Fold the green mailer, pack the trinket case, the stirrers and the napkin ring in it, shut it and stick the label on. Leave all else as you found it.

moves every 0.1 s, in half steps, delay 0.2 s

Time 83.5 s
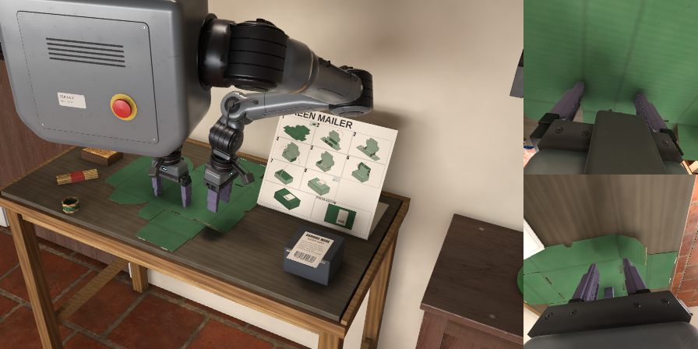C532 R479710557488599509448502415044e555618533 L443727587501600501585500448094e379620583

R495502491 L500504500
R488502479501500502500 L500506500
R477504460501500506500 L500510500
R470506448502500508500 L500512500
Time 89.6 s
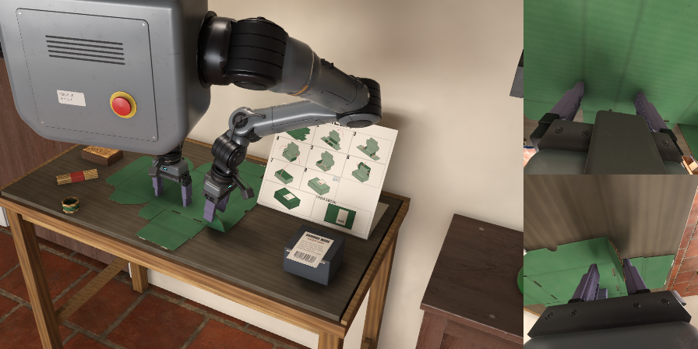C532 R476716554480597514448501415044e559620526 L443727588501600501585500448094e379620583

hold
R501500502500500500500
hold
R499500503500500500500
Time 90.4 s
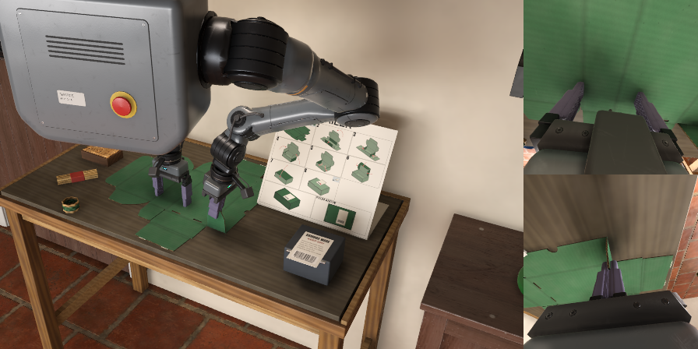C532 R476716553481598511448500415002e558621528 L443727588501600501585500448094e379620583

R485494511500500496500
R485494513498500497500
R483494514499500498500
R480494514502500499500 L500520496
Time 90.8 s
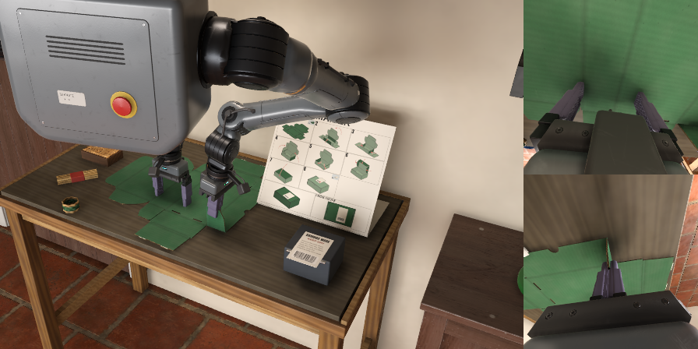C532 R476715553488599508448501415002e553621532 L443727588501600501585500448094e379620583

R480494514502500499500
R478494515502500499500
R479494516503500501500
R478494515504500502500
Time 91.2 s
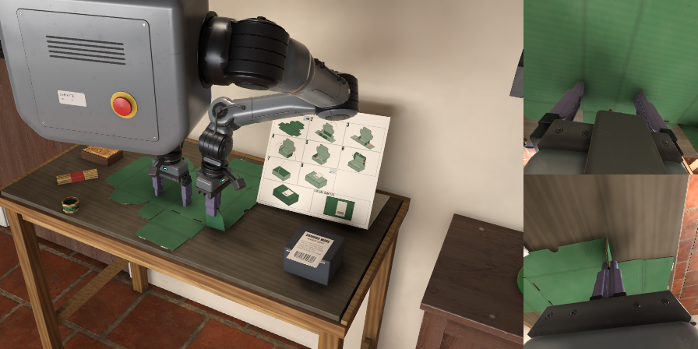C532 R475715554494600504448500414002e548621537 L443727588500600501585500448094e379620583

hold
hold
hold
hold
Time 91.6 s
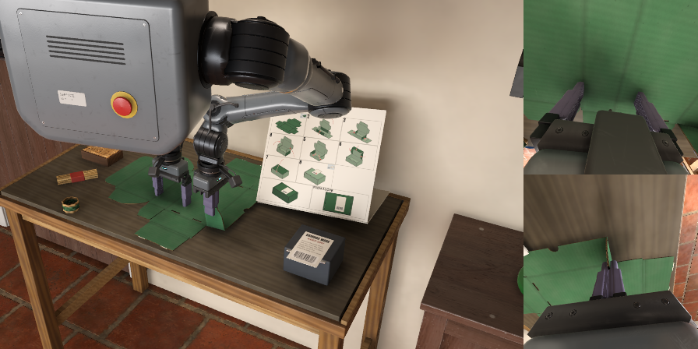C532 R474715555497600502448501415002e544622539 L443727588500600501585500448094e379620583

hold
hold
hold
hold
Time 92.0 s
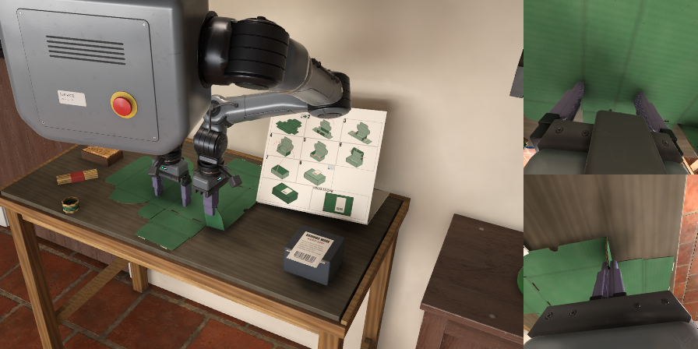C532 R474715555497600502448501415002e544622539 L443727588500600501585500447094e379620583

hold
hold
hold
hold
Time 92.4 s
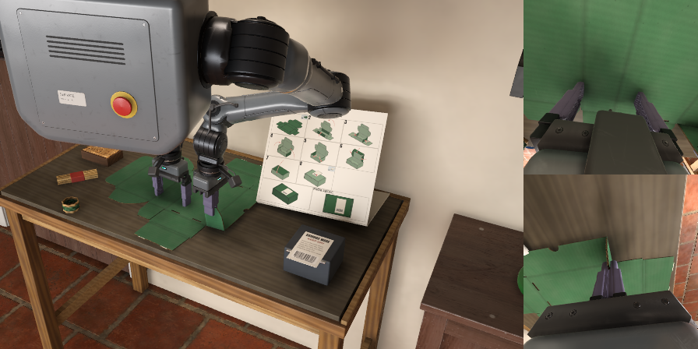C532 R474715555497600502448500415002e544622539 L443727588500600501585500447094e379620583

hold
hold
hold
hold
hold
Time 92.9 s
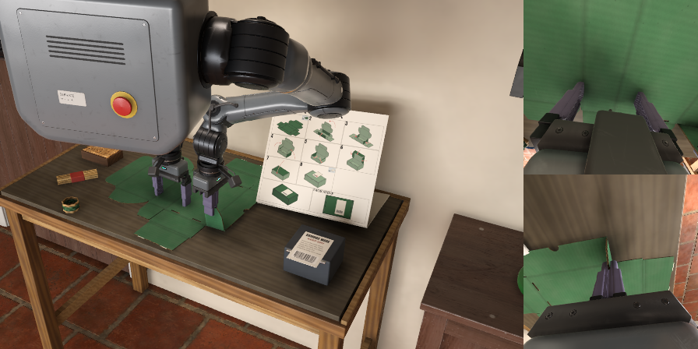C532 R474715555497600502448500415002e544622539 L443727588500600501585500447094e379620583

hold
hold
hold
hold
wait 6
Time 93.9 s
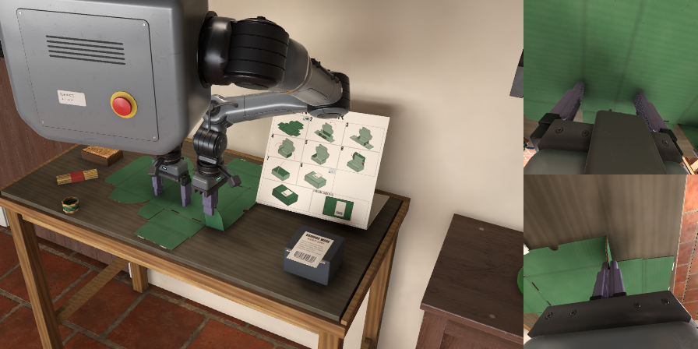C532 R473715555497600503448500415002e544622539 L443727589500600501585500447094e379620583

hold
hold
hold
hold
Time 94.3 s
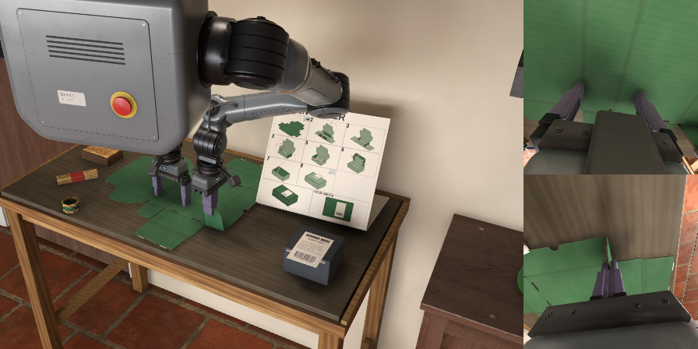C532 R473715555497600503448500415002e544622539 L443727589501600501585500447094e379620583

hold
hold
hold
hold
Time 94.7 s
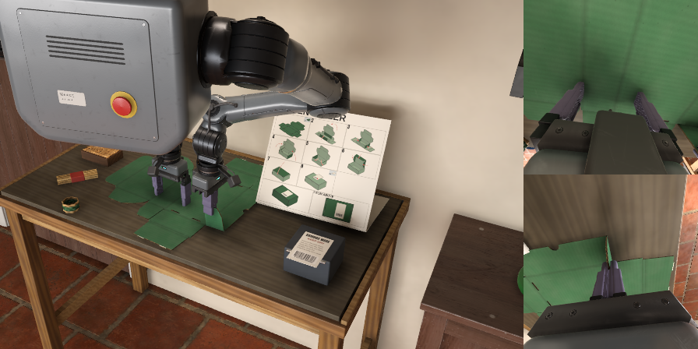C532 R473715555497600503448501415002e544622539 L443727589501600501585500447094e379620583

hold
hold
R491496508
hold
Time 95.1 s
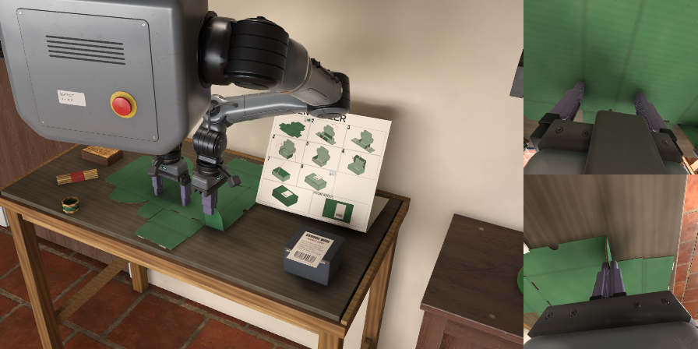C532 R473715555496600503448501415002e544622539 L443727589501600501585500447094e379620583

hold
R491496508505498504500
hold
hold
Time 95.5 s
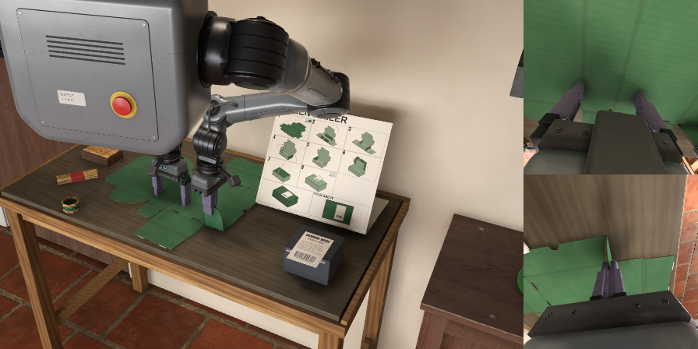C532 R473715555496600503448500415002e544622539 L443727589501600501585500447094e379620583

hold
hold
hold
hold
hold
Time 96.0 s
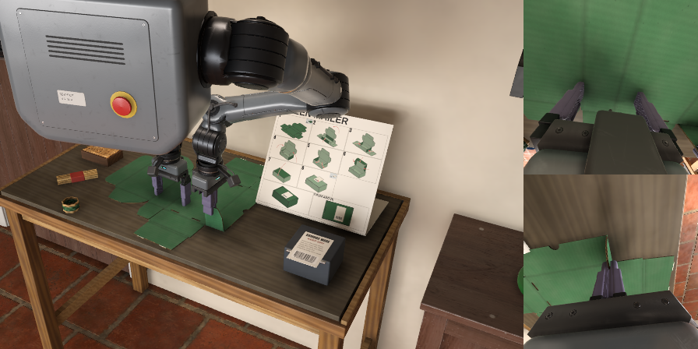C532 R473715555497600503448501415002e544622539 L443727589501600501585500447094e379620583

hold
hold
hold
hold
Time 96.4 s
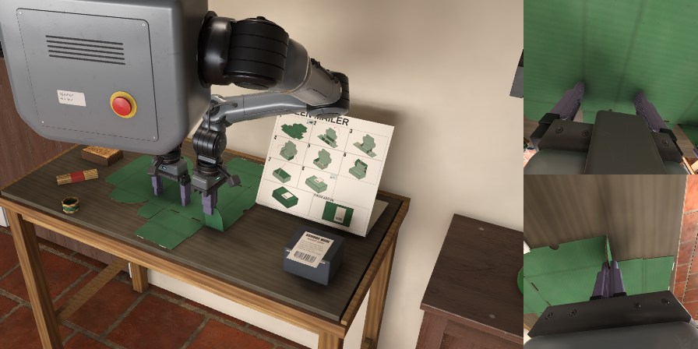C532 R473715555497600503448501415002e544622539 L443727589501600501585500447094e379620583

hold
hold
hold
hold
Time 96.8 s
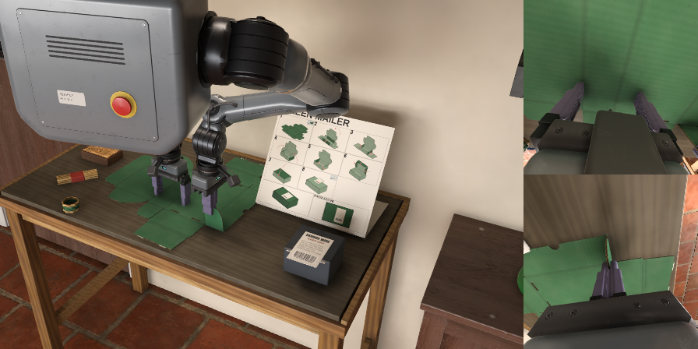C532 R473715555497600503448501415002e544622539 L443727589501600501585500447094e379620583

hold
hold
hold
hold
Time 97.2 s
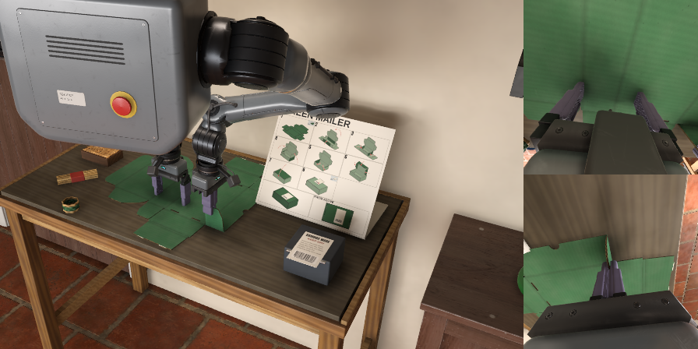C532 R473715555497600503448501415002e544622539 L443727589501600501585500447094e379620583

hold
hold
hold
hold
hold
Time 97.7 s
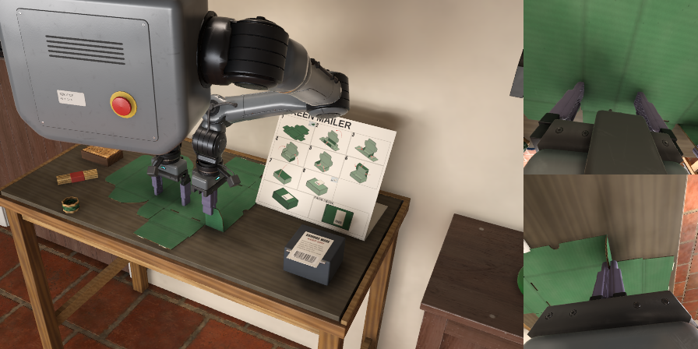C532 R473715555497600503448500415002e544622539 L442727589501600501585500447094e379620583

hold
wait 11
R502500496500500500500
hold
hold
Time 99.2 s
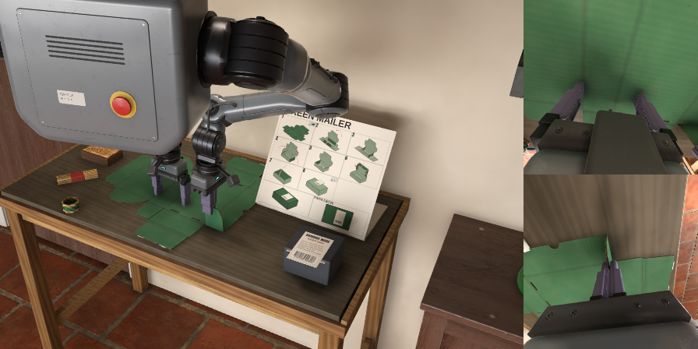C532 R473715556496600503448501415002e544622539 L442727589501600501585500447094e379620583

hold
R504500495500500500500
hold
hold
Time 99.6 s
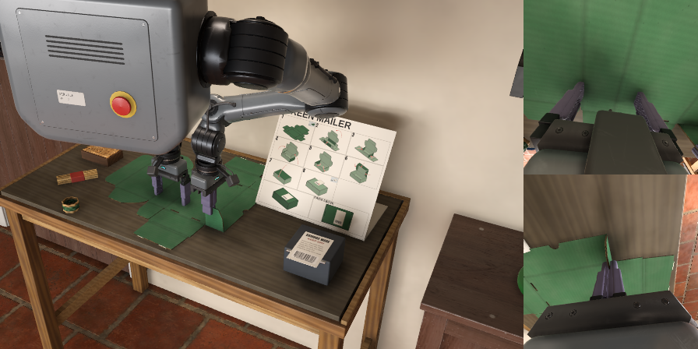C532 R473715556497600502447500415002e543622540 L442727589501600501585500447094e379620583

hold
R504500495500500500512
hold
hold
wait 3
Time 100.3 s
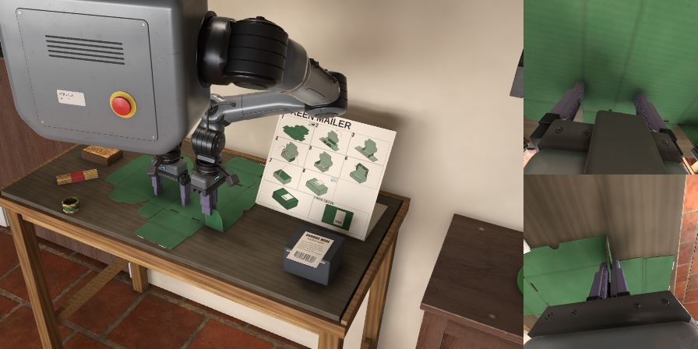C532 R473715556497600502447500415014e543622540 L443727589501600501585500447094e379620583

hold
Le498532480
Le488552467
Le487558461
Le490558458
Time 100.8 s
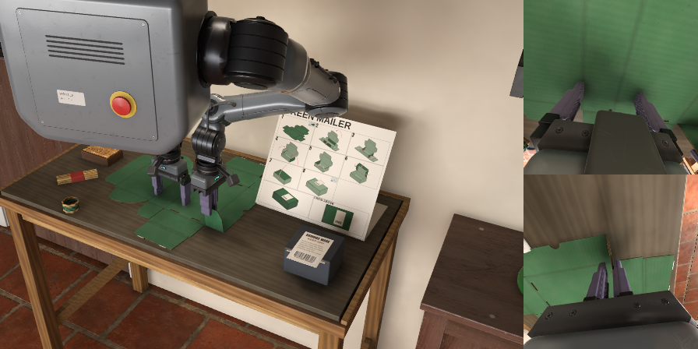C532 R473715556497600502447500415014e543622540 L443727589501600501585500447094e378621582

Le493556456
Le497554454
Le500552452
Le503550450
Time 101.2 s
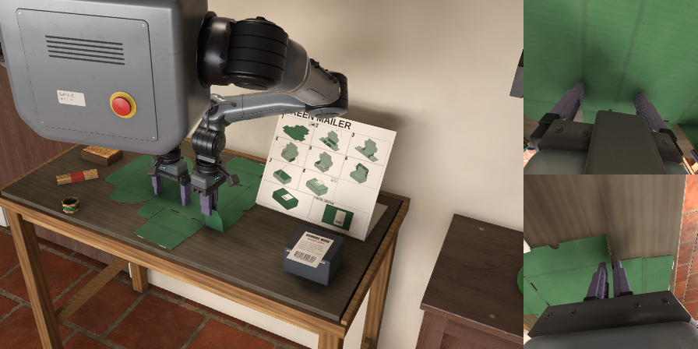C532 R473715556497600502447500415014e543622540 L443727589501600501585500447094e374632574

Le505548449
Le509546447
Le511544447
Le513542446
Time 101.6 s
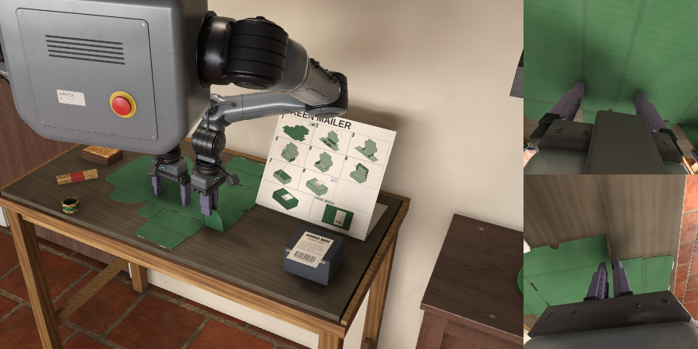C532 R473715556497600502447500415014e543622540 L443727589501600501585500447094e374641565

Le517540444
Le518536443
Le518534443
Le518530443
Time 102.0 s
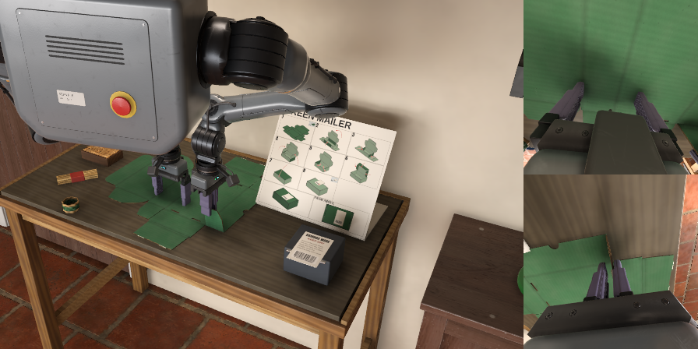C532 R473715556497600502447500415014e543622540 L443727589501600501585500447094e377650554

Le518528443
Le517524444
Le514520448
Le507516452
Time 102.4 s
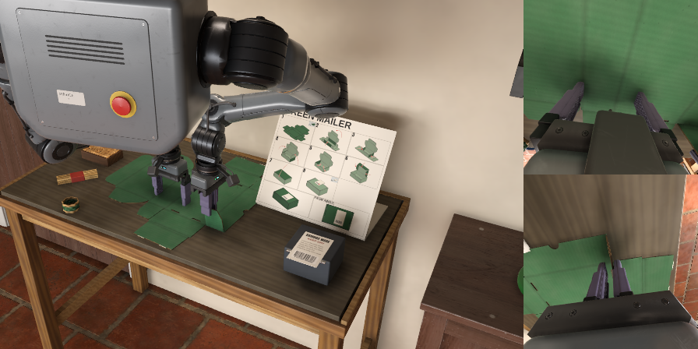C532 R473715556497600502447500415014e543622540 L443727589501600501585500447094e382656543

R502500499501500502500 Le502512467
R498496501502498503500 L503518489
R502488499 L502514492
R509478495 L500508496
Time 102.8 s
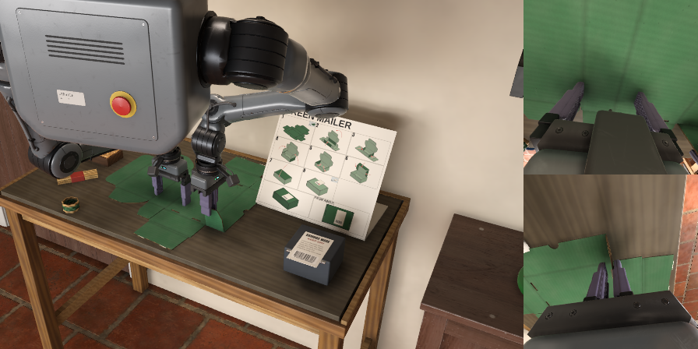C532 R472715556497600502447500415014e544622539 L443727589501600502585500447094e386660533

R512470493499498498500e508476509 L502498499498502501500
R514460497498494497500e506458522 L502488503e517500490
R519462510498482497500e504442532 L508480518e526498492
R527476526497466495500e503436533 L520482535e529494514
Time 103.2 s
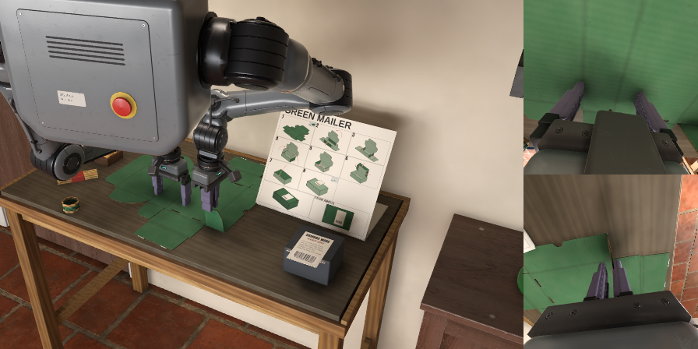C532 R474710555496600503449500414014e545619540 L443727589501600500585500447094e388660532

R536490539496450493500e500448525 L535488554
R541498548495440491500 L543494567
R541500552493436492500 L546498573
R541502552492436493500 L546500573
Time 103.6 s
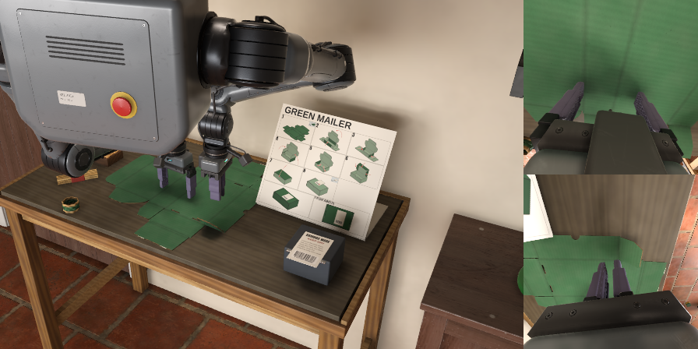C532 R479705560500600500471500404014e546607546 L447723596500600500585500447094e394658536

R539504552492434493500 L550500571500500500500
R535504554492434493500 L550500571
R531504558489436493500 L541504560499498498500
R528506558486436492500e449476531 L527512542
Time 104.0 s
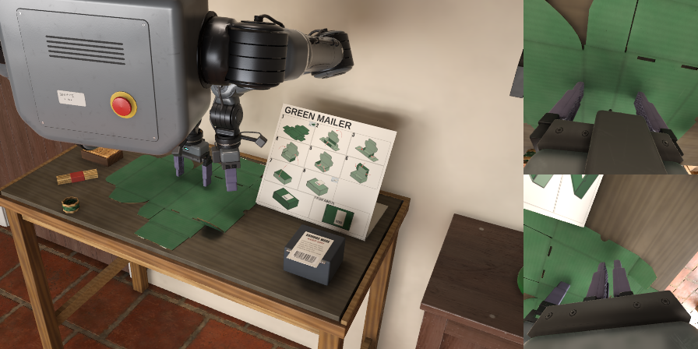C532 R488705572506600496520495402014e544601550 L458723612500600500585500447094e401648554

R524508558484436493500 L516520523500500500500
R526506557483438494500 L507524508
R529508550484448493500 L503522501
R528508544487460494500 L499520498
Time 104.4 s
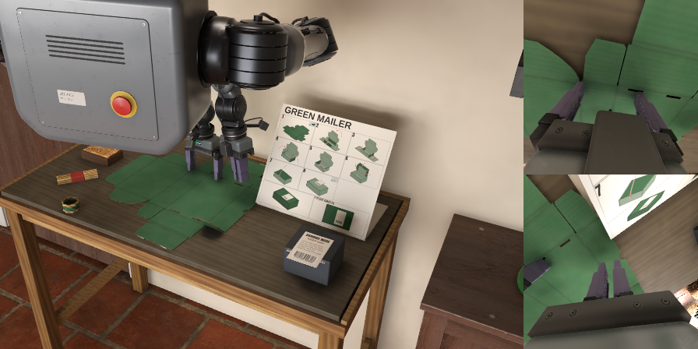C532 R495706585515598491563483424014e533596556 L464725622500600499585500447094e410637564

R529510534490476494500 L498524497
R528510525493490492500
R526508517496498493500 L497526495
R518506511
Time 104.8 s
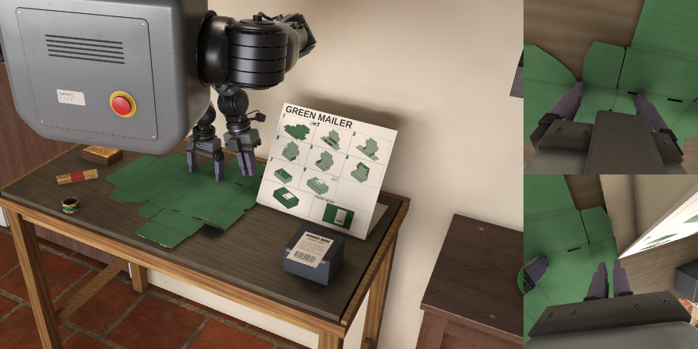C532 R501708595523596486582473449014e522596560 L465727623501600499585499447094e411635565

R509504504499500498500
hold
hold
hold
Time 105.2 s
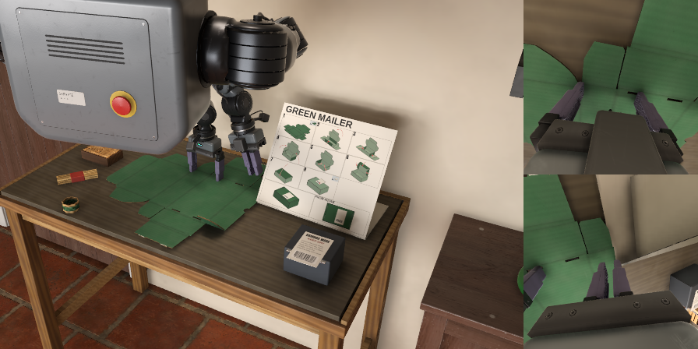C532 R504709597526595484581469450014e518598560 L465727623501600499584499446094e412635565

hold
hold
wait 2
R502500499
hold
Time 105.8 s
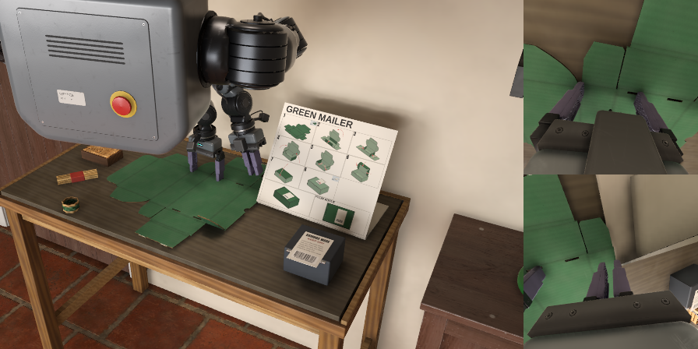C532 R504709598526595484581469450014e518598560 L465727623501600499584499446093e412635565

hold
hold
hold
hold
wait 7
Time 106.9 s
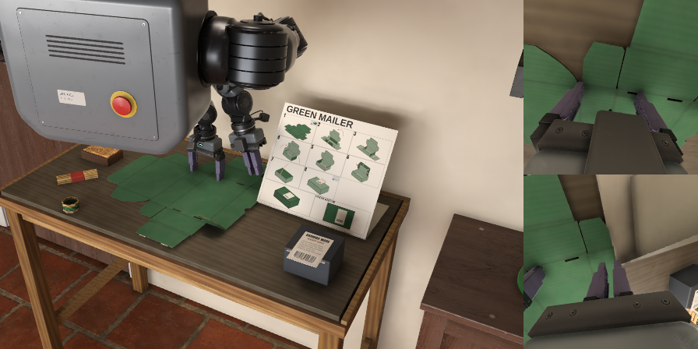C532 R505709598526595484581469450014e518598560 L465727623501600500584499446093e412635565

hold
hold
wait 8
R502500496500500500486
R504500495
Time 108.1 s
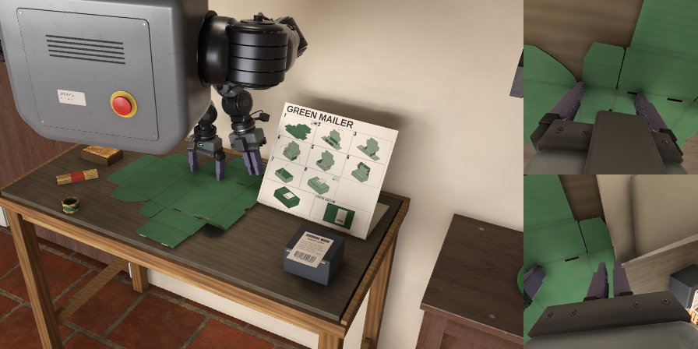C532 R505709598526595484581469450014e518598560 L466727624501600500584499446093e412634566

R506502494
R507502492 L490528487
R510502490
R510500490 L489530488
